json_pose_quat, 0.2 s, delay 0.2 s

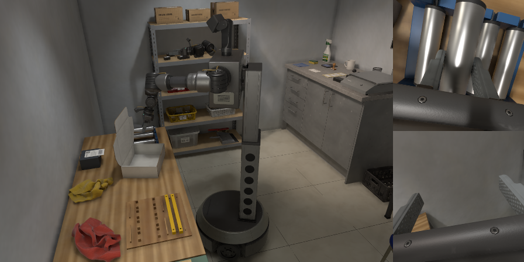R 518 -446 534, 100 5 -7, 4 -100 -3, 110. L 616 58 115, 33 16 -93, 42 -91 0, 37. Base. Camera -136 1705 964, 20 -87 -45, -98 -20 -4
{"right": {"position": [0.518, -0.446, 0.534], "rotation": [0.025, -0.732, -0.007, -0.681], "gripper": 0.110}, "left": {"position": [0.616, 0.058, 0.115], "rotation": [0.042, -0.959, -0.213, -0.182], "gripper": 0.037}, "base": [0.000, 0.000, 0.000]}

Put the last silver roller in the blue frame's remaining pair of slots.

{"right": {"position": [0.517, -0.445, 0.534], "rotation": [0.025, -0.731, -0.007, -0.681]}, "left": {"position": [0.621, 0.059, 0.115], "rotation": [0.042, -0.959, -0.213, -0.184], "gripper": 0.027}}
